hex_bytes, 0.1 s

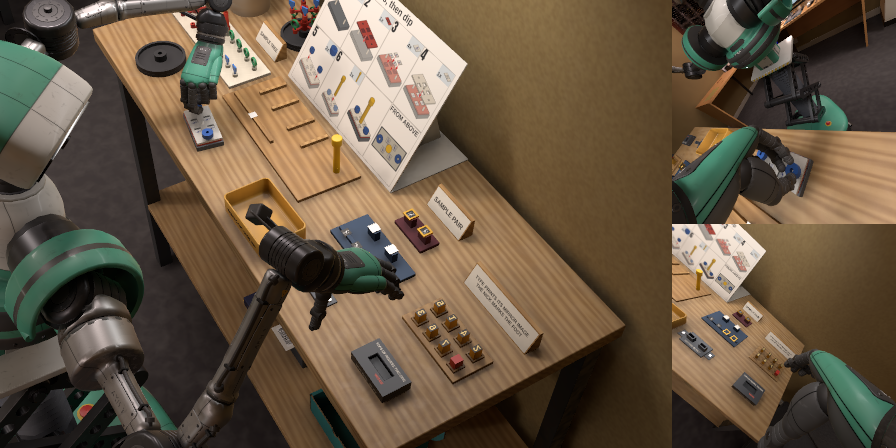R 30 1030 769, 0 100 0, 79 0 61, 96, tips 15 -12 123, 21 106 124, 4 106 125, -13 107 122, -28 104 102. L -275 1247 1449, -1 100 0, 32 0 95, 9, tips 17 -35 123, 24 -61 126, 6 -58 125, -10 -41 60, -22 -40 55. Base. Camera 1292, 1 75 67, 100 -1 0

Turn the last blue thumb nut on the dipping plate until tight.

8008008008008008000008008008008008008008008008008008008008008008007F87F0804801800A91FFF8017D67FC7FE8197FD7FF8127FE800800800800800800800800800
